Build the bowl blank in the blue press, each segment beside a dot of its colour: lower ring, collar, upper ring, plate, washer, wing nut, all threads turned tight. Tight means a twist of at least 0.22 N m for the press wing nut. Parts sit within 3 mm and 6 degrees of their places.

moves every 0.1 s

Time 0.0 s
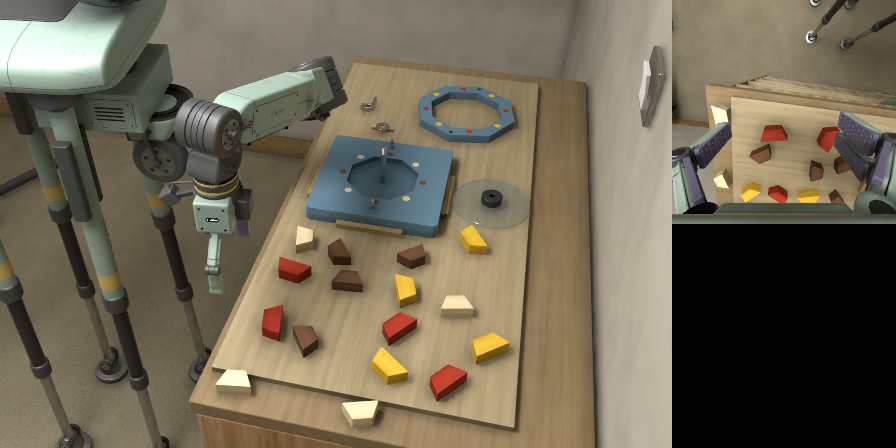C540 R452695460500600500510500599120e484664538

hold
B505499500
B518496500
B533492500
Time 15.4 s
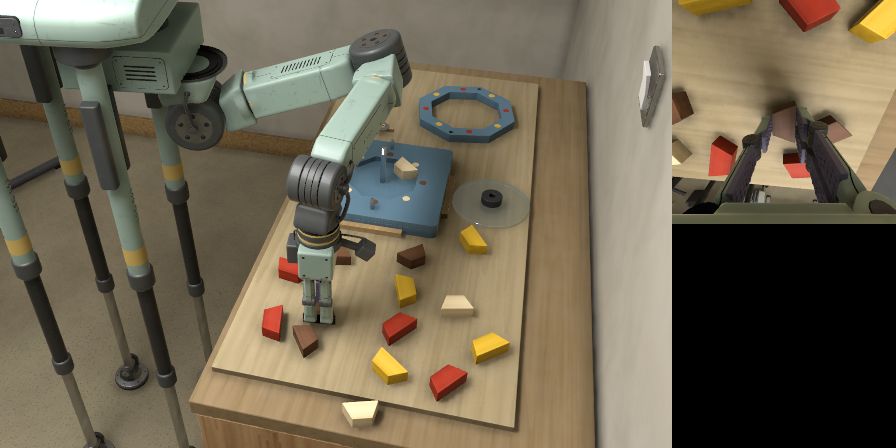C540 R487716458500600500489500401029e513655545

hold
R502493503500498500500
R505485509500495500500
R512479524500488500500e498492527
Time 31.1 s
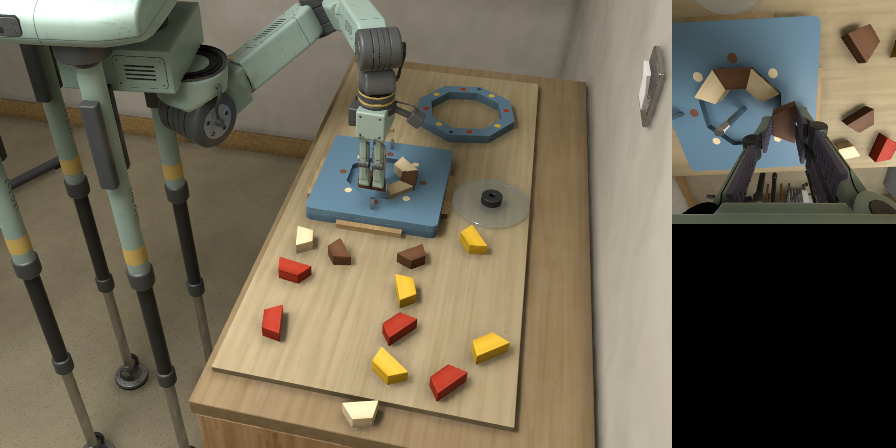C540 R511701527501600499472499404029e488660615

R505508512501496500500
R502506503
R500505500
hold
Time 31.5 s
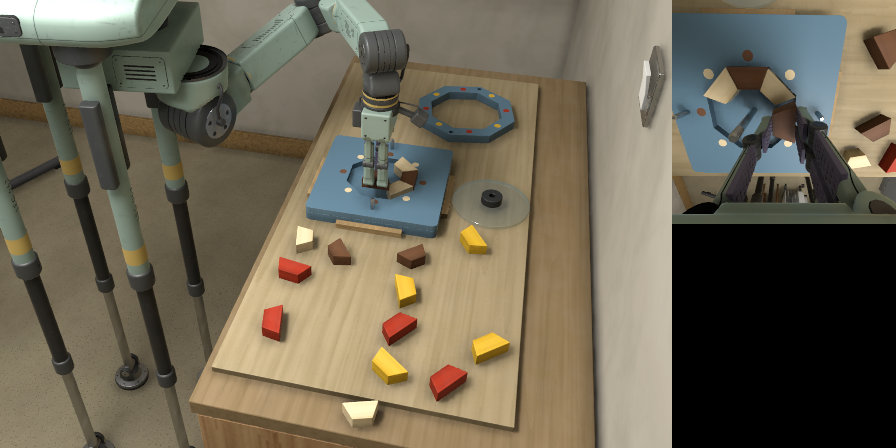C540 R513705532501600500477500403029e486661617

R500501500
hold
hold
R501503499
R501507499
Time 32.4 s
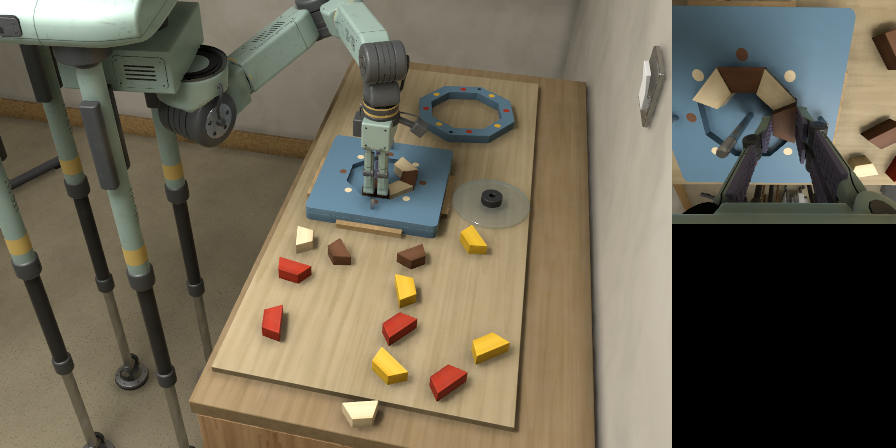C540 R513710532501600500477500403029e486663617

R501507499
R500504499500500500510
R500501500500500500507
hold
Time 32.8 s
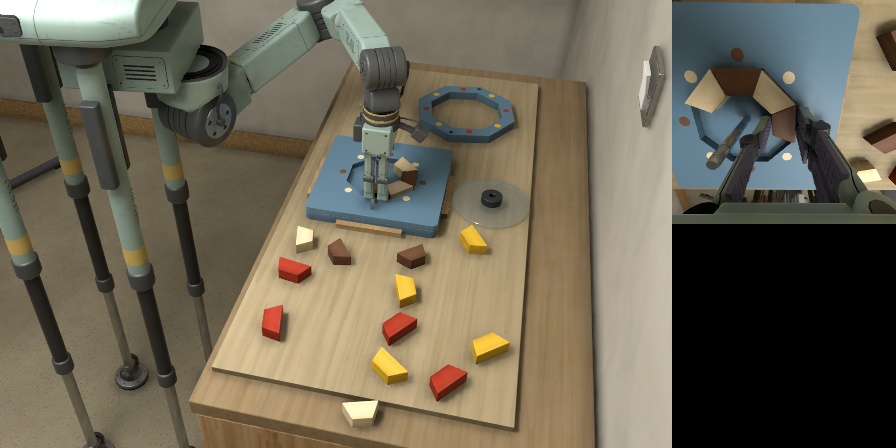C540 R514712531501600500477500403036e487664617

R501500500
hold
hold
hold
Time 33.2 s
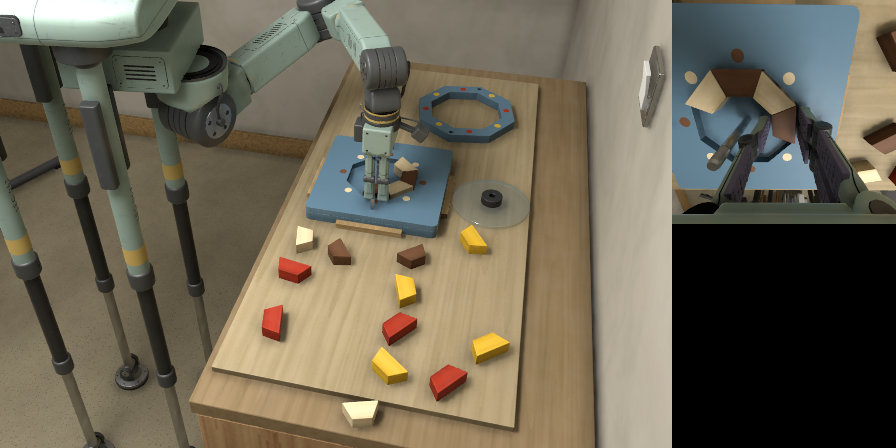C540 R514712531500600500477500403036e487664617

R499491498500501500500
R499481493500504500509
R498475479500514500500
R497476463500525500500
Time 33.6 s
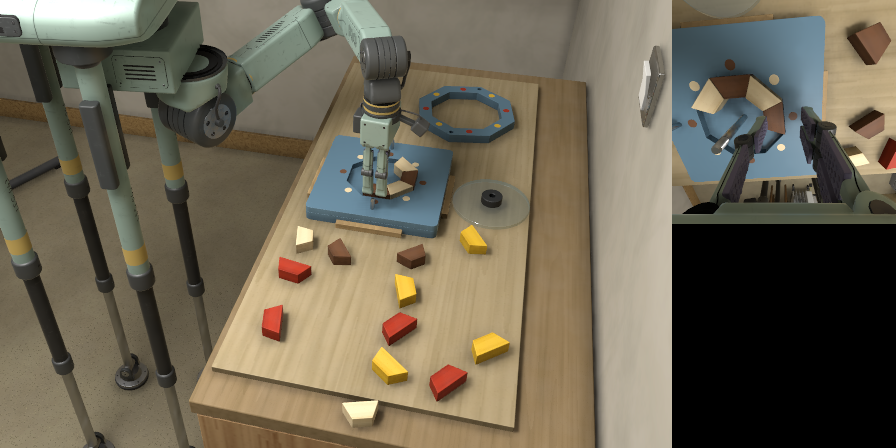C540 R513705527501600499469500405042e489661613

R495481450500534500500
R495488443500538500500
R494494441500539500500e536504444
R494498441500539500500e527496444
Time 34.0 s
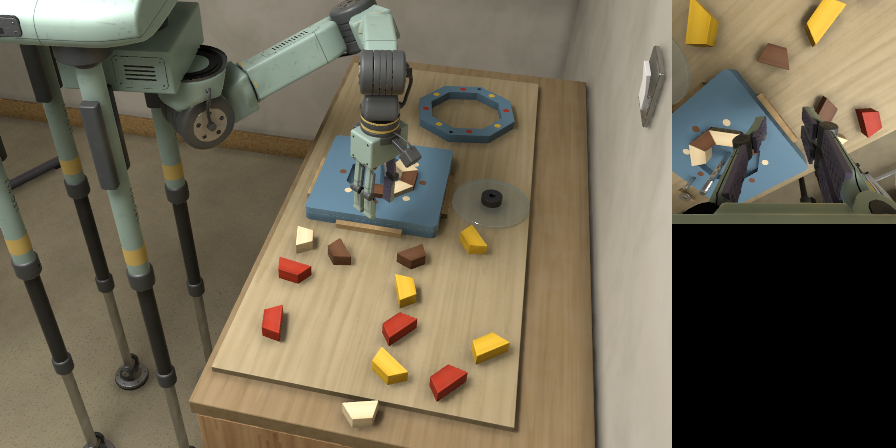C540 R511699501500600500420500440045e505659592

R494501440500541500500e520489444
R495502440499541500500
R495504440499540500500
R495506440499540500500
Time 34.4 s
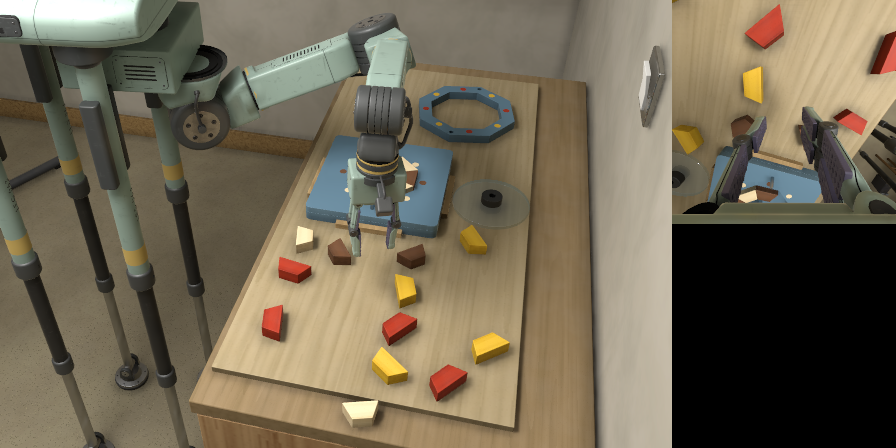C540 R509700479499600500401499489045e513658567

R495507442499539499500
R495508442499540499500
R495509440499541500500
R495510440499540500500
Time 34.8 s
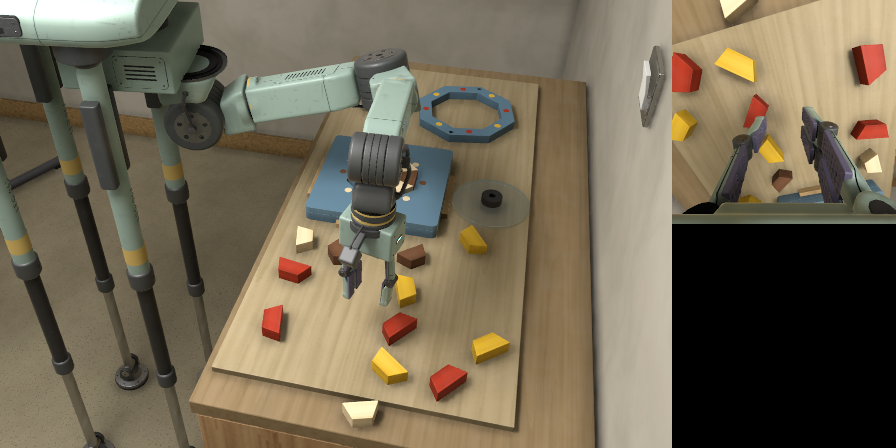C540 R506703450499600501415499552045e515661541

R495511442499539499500
R495512441499540499500
R496513442499539499500
R496514443499538500500
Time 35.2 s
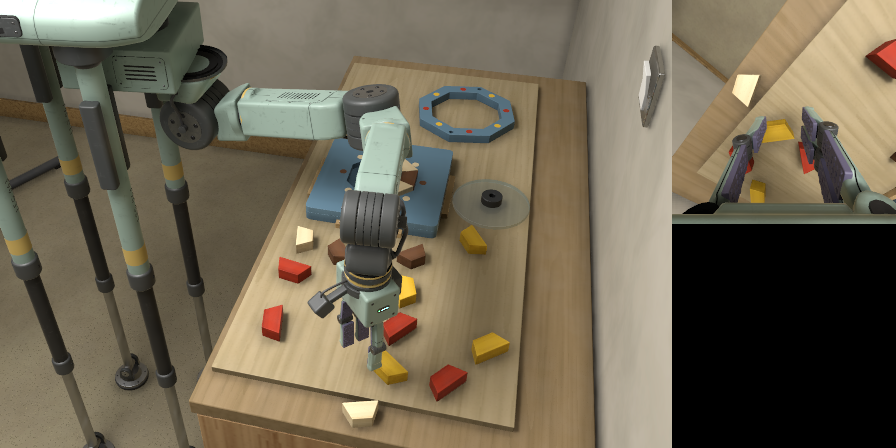C540 R504708425499600501458499591045e509665516

R497513451498533500500
R498513463498525499500
R500510478499515499500
R501507489499508499500
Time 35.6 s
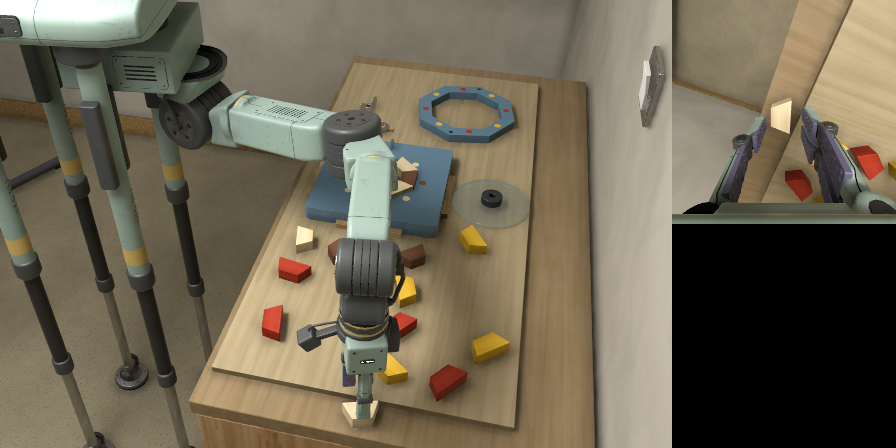C540 R502713412499600501488499599045e501668500

R502505496
R501504499
hold
R501501500500500500500
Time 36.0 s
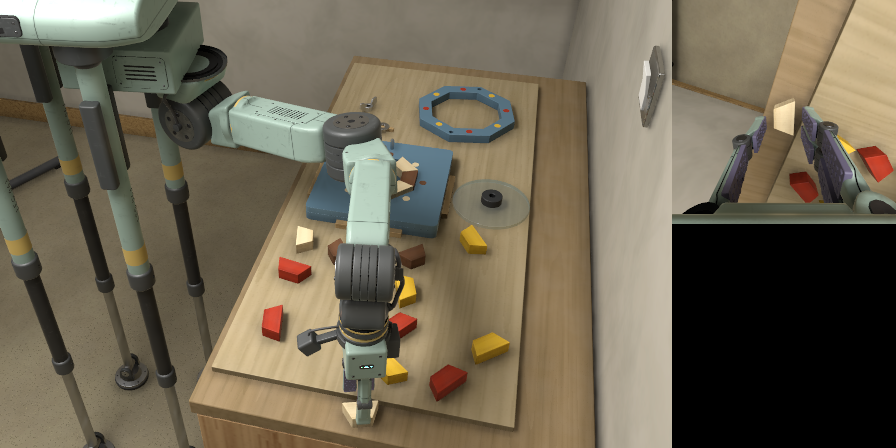C540 R503714411500600500491500600045e501669500

hold
hold
R500504500
R501508500500501500500
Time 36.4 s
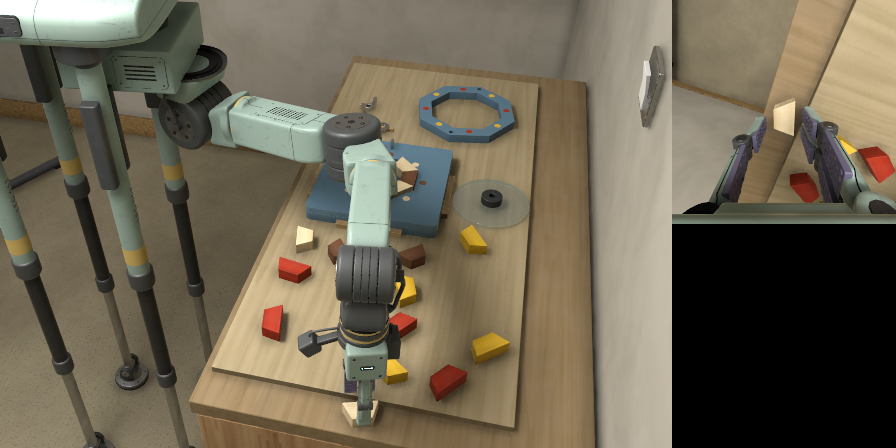C540 R503715411500600500491500600045e501669500

R501511500
R501511501499500500476
R500508501
R500504500500500500500
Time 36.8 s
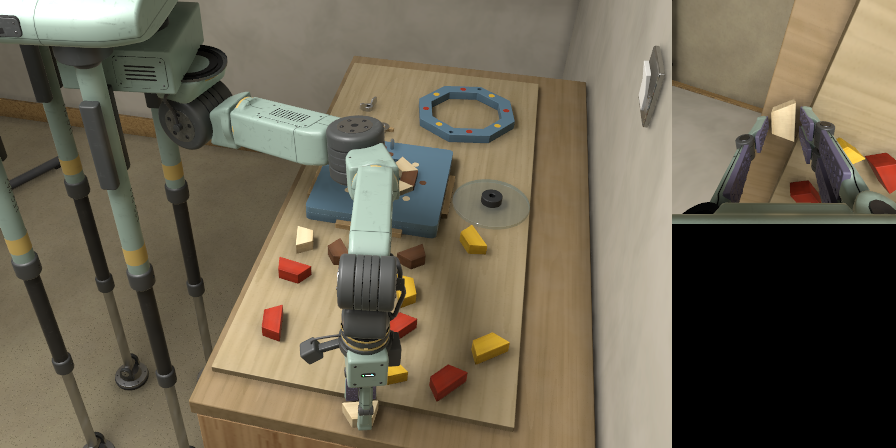C540 R503719411500600499492501600040e502672501

hold
hold
hold
hold
hold
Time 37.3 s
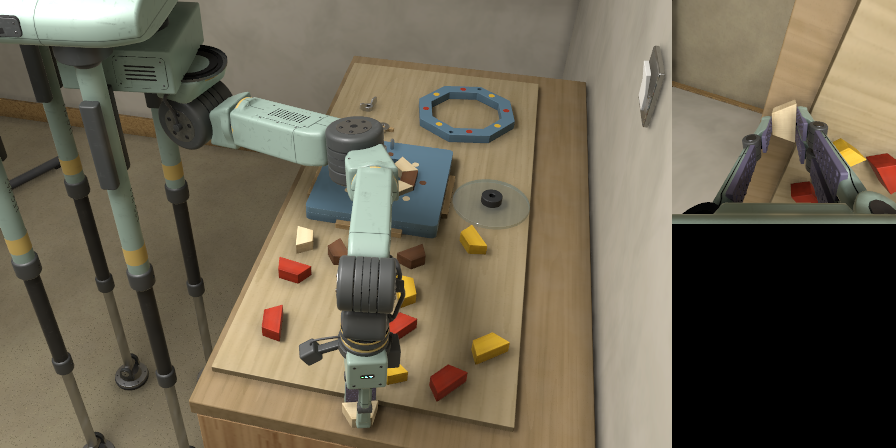C540 R503720411500600500492500600029e502672500

R500491502500499500500
R501482507500497500490
R501472521500491500500
R501469537500483500500
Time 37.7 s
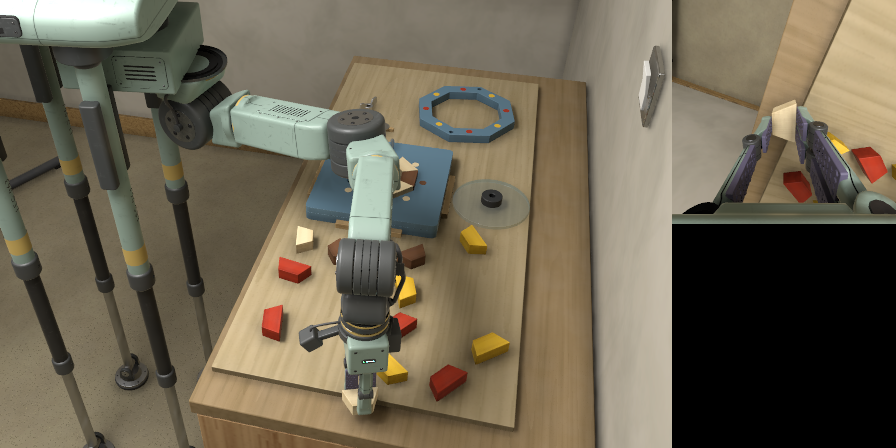C540 R503713415500600500486500599029e503668504

R502471550500477500500e520478548
R502478558501473501500e519477557
R501483563501471501500e516479559
R501487564501471501500
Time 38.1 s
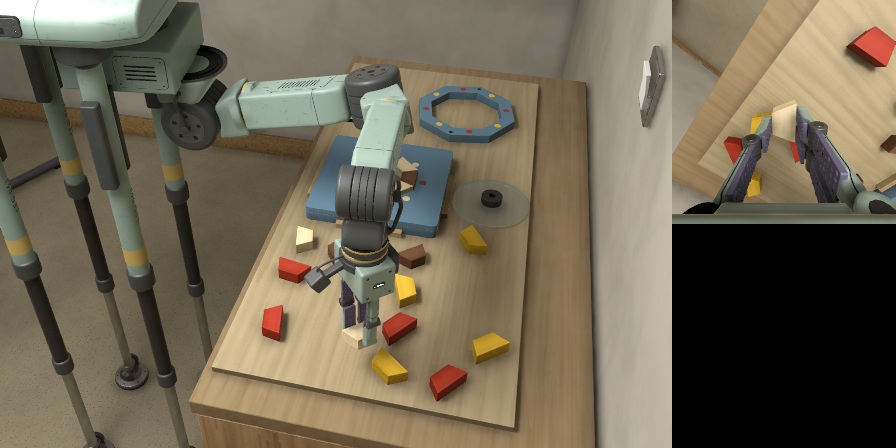C540 R504703438501600499451502587029e511659527

R502490564501470501500
R502492565501470501500
R502493564501470501500
R501494565501469501500
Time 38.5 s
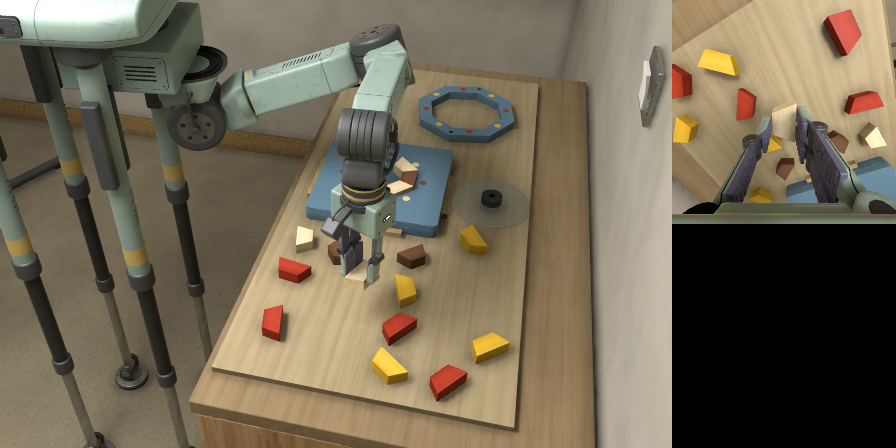C540 R504699465501600499419502558029e513654554

R501496565501469501500
R502498566501470501500
R502499566501470501500
R501500566501469501500
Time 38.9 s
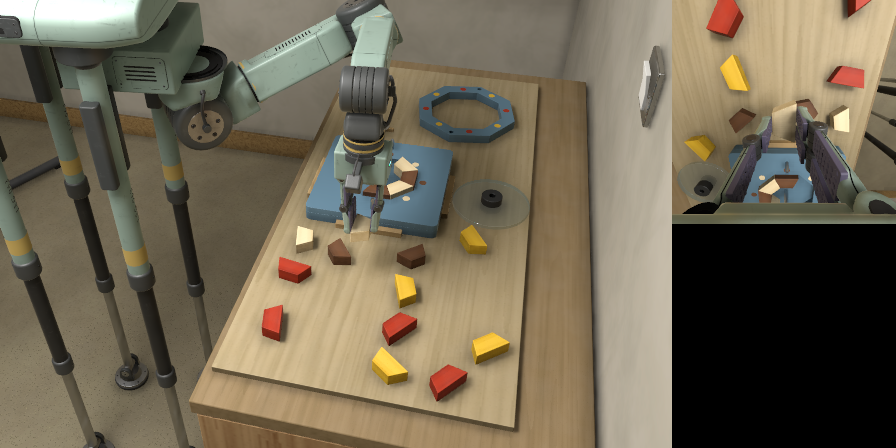C540 R505698492501600499402501518029e506652582

R501502564501470501500
R502503564501470501500
R502505564500470501500
R501507561500472500500e458511552
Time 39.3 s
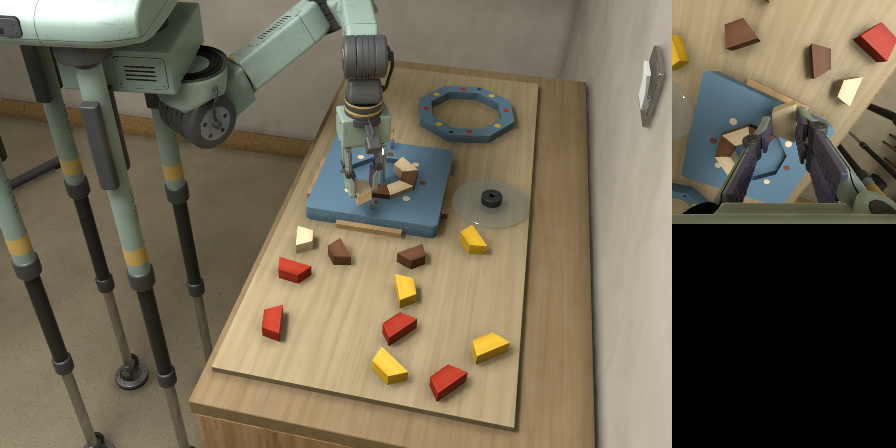C540 R505699516500600499402500480029e491653608

R501509552501476500500
R501511540501481501500
R501510523501489501500
R500508511501495500500
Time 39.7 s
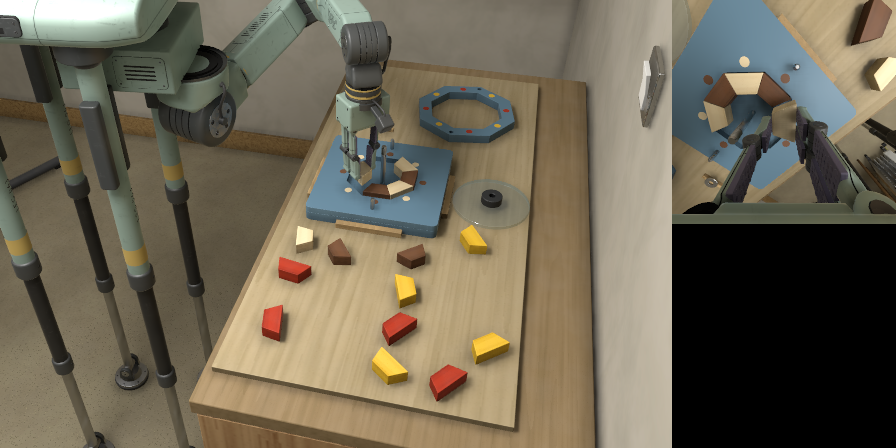C540 R505703537500600499414500449029e478657622

R500506503
R500504501
R501502500
hold
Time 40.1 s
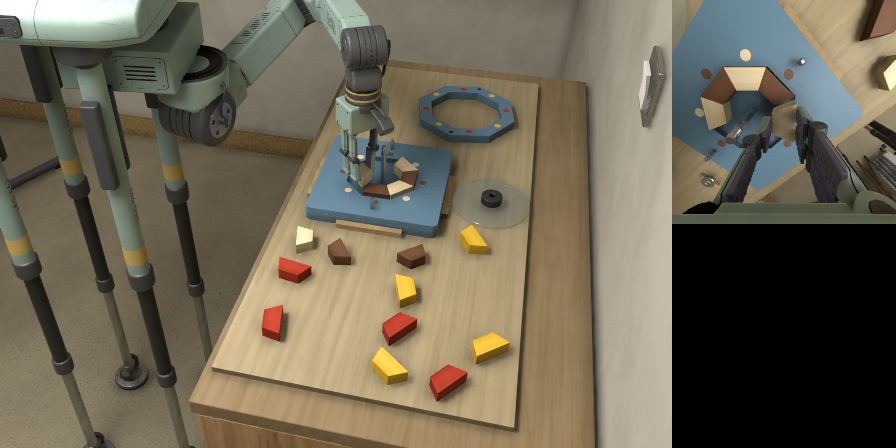C540 R505705538500600500415500448029e477658622

hold
hold
R500504500499500500500
R500508501
R500510501
